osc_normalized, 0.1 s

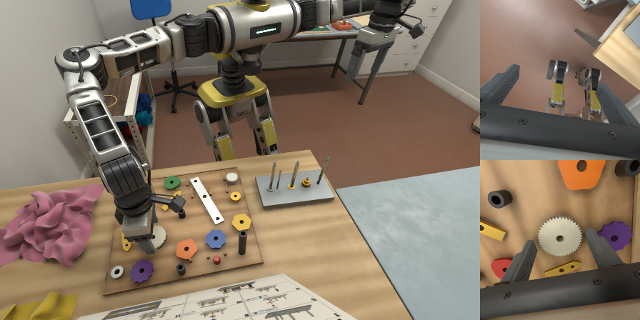R 393 -520 34, 0 0 -100, 92 -39 0, 71. L 362 178 256, 0 0 -100, 0 -100 0, 110. Base. Camera 741 -510 571, -59 40 -71, 54 84 2

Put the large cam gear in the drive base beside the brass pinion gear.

[0.000, 0.000, -0.012, 0.000, 0.000, 0.000, -0.28, 0.000, 0.000, 0.000, 0.000, 0.000, 0.000, -1.00, 0.000, 0.000, 0.000]
